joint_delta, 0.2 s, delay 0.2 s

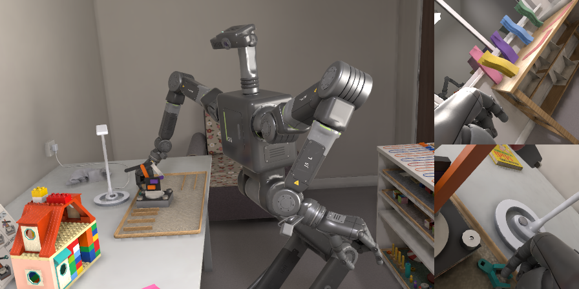R joints -27 112 -40 101 103 18 7, 301 -563 34, 0 0 -100, 100 -7 0, 7, tips 15 31 125, 15 62 125, 6 44 74, -10 40 66, -22 40 60. L joints 8 119 -62 126 62 -89 158, 46 622 170, -37 25 -89, 52 -74 -42, 35, tips 15 -12 124, 15 -81 125, 7 -44 74, -10 -41 66, -22 -39 60. Torso joints 283. Base. Camera 665 1323 696, -35 -90 -24, -92 38 -7

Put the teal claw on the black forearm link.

R484476522486512493473501t500500500i500500500m500500500r500500500l500500500 L500500500500500500500501t500500500i500500500m499500499r500500500l500500500 B500500500
